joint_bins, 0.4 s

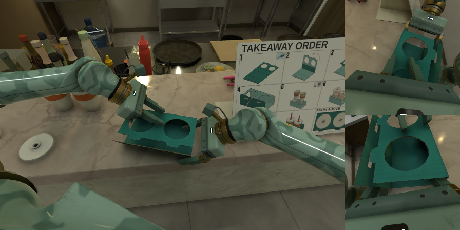R joints 68 20 -87 96 -96 53 -59, 362 101 15, -20 74 -64, 96 28 2, 110. L joints 45 75 -53 128 -101 52 -41, 383 197 82, 28 -67 -69, -93 -37 -3, 36. Torso joints 431. Base. Head 24 49. Camera 101 29 458, 60 27 -75, 40 -91 0

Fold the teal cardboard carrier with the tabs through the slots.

128 131 128 136 129 130 135 255 124 133 128 137 119 116 135 84 128 128 128 128 128 128
